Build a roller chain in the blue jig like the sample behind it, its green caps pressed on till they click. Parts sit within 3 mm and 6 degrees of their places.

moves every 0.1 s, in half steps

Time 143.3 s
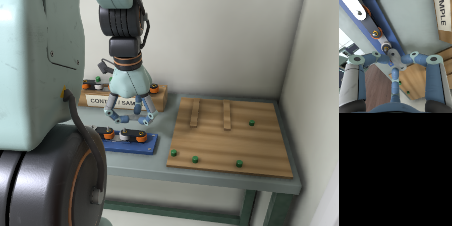C535 R477604394501600506593497536028t500478632i519511633m481511633e473469342

R420516486501500502500
R447518489
R472516494
hold
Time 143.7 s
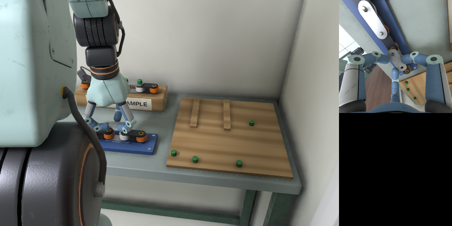C535 R467607392501600506593497536028t500478632i519511633m481511633e468470344

R497502499
hold
hold
R501502502
R501506502501500497500
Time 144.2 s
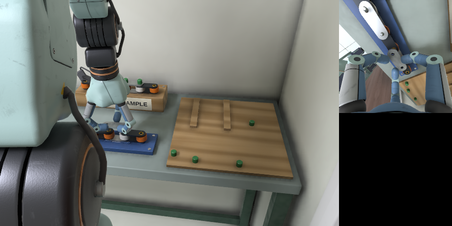C535 R467607392500600506593497536028t500478632i519511633m481511633e468470344

R501506502
R500508500
R502514499
R500518500
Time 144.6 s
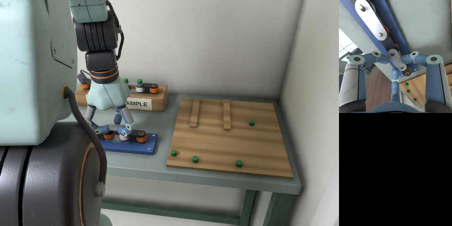C535 R467610392502600506593496536028t500478632i519511633m481511633e468471346

R500512500
hold
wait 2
Rt500502499i497498498m504498498
Rt500501499i499499499m501499499
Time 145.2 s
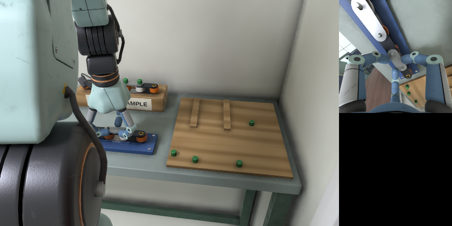C535 R467611392502600506593496536028t500477632i519511633m481511633e468472347

Rt500499500i501501500m499501500
Rt500497500i503502500m497502500
Rt500496500i504502500m496502500
Ri503502500m497502500
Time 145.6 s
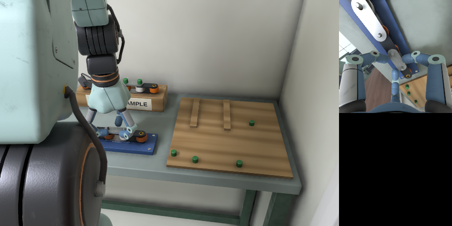C535 R467611392502600506593496536034t500474632i522512633m478512632e468472347

hold
hold
R502498499t500506500i496498500m504498500
R512488496498488501500
R525478491497476499500i496498500m504498500
